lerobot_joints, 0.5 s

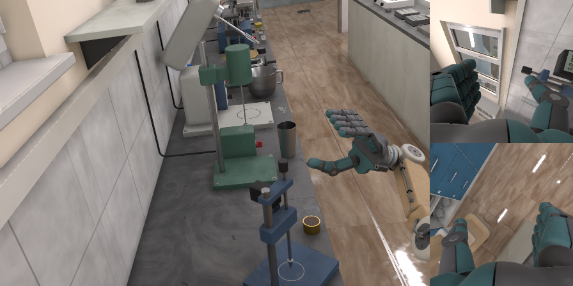R joints 43 29 75 -129 102 -118, 655 -257 307, 19 39 -90, 68 -71 -16, 156, tips 0 -96 181, 43 93 184, 14 93 184, -14 93 184, -43 93 184. L joints 21 25 75 85 108 -96, 424 613 455, -36 82 44, 0 47 -88, 108, tips 0 69 181, 43 -66 184, 14 -66 184, -14 -66 184, -43 -66 184. Torso joints 673. Camera -557 648 1007, 85 24 -47, 19 -97 -14
{"right_j1.pos": 43.2, "right_j2.pos": 28.8, "right_j3.pos": 75.3, "right_j4.pos": -129.0, "right_j5.pos": 102.3, "right_j6.pos": -118.1, "right_grip.pos": 100, "right_thumb_x.pos": 0.0, "right_thumb_y.pos": -95.8, "right_thumb_z.pos": 180.6, "right_index_x.pos": 42.7, "right_index_y.pos": 92.8, "right_index_z.pos": 183.7, "right_middle_x.pos": 14.2, "right_middle_y.pos": 92.8, "right_middle_z.pos": 183.7, "right_ring_x.pos": -14.2, "right_ring_y.pos": 92.8, "right_ring_z.pos": 183.7, "right_little_x.pos": -42.7, "right_little_y.pos": 92.8, "right_little_z.pos": 183.7, "left_j1.pos": 21.4, "left_j2.pos": 25.1, "left_j3.pos": 75.4, "left_j4.pos": 84.6, "left_j5.pos": 107.9, "left_j6.pos": -96.3, "left_grip.pos": 69, "left_thumb_x.pos": 0.0, "left_thumb_y.pos": 68.5, "left_thumb_z.pos": 180.8, "left_index_x.pos": 42.7, "left_index_y.pos": -65.5, "left_index_z.pos": 183.6, "left_middle_x.pos": 14.2, "left_middle_y.pos": -65.5, "left_middle_z.pos": 183.6, "left_ring_x.pos": -14.2, "left_ring_y.pos": -65.5, "left_ring_z.pos": 183.6, "left_little_x.pos": -42.7, "left_little_y.pos": -65.5, "left_little_z.pos": 183.6, "t1.pos": 672.8}

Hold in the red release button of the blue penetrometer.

{"right_j1.pos": 43.2, "right_j2.pos": 28.8, "right_j3.pos": 75.2, "right_j4.pos": -129.0, "right_j5.pos": 102.3, "right_j6.pos": -118.1, "right_grip.pos": 100, "right_thumb_x.pos": 0.0, "right_thumb_y.pos": -95.8, "right_thumb_z.pos": 180.6, "right_index_x.pos": 42.7, "right_index_y.pos": 92.8, "right_index_z.pos": 183.7, "right_middle_x.pos": 14.2, "right_middle_y.pos": 92.8, "right_middle_z.pos": 183.7, "right_ring_x.pos": -14.2, "right_ring_y.pos": 92.8, "right_ring_z.pos": 183.7, "right_little_x.pos": -42.7, "right_little_y.pos": 92.8, "right_little_z.pos": 183.7, "left_j1.pos": 19.7, "left_j2.pos": 24.3, "left_j3.pos": 79.9, "left_j4.pos": 109.3, "left_j5.pos": 107.1, "left_j6.pos": -96.5, "left_grip.pos": 70, "left_thumb_x.pos": 0.0, "left_thumb_y.pos": 69.0, "left_thumb_z.pos": 180.7, "left_index_x.pos": 42.7, "left_index_y.pos": -65.9, "left_index_z.pos": 183.6, "left_middle_x.pos": 14.2, "left_middle_y.pos": -65.9, "left_middle_z.pos": 183.6, "left_ring_x.pos": -14.2, "left_ring_y.pos": -65.9, "left_ring_z.pos": 183.6, "left_little_x.pos": -42.7, "left_little_y.pos": -65.9, "left_little_z.pos": 183.6, "t1.pos": 672.8}
